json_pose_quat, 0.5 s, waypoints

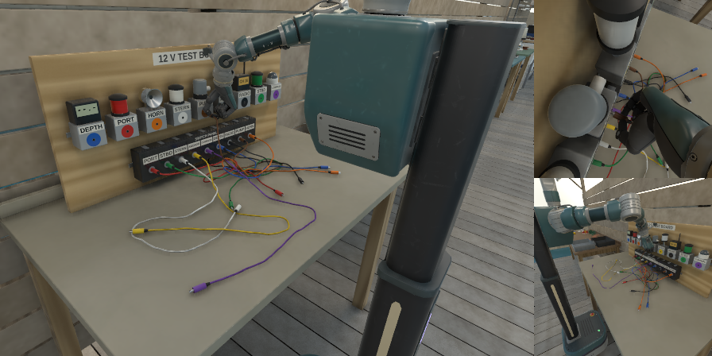R 652 -184 203, 37 45 -81, -6 -86 -50, 0, tips 17 37 106, 19 57 109, 7 45 63, -10 43 56, -22 42 51. Base. Camera -169 574 557, 53 -71 -46, -78 -62 5
{"arm": {"position": [0.652, -0.184, 0.203], "rotation": [0.251, -0.949, 0.079, -0.175], "gripper": 0.000, "thumb": [0.017, 0.037, 0.106], "index": [0.019, 0.057, 0.109], "middle": [0.007, 0.045, 0.063], "ring": [-0.010, 0.043, 0.056], "little": [-0.022, 0.042, 0.051]}, "base": [0.000, 0.000, 0.000]}

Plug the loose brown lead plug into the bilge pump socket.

{"arm": {"position": [0.656, -0.188, 0.208], "rotation": [0.250, -0.944, 0.091, -0.196], "thumb": [0.022, 0.065, 0.083], "index": [0.026, 0.027, 0.082]}}
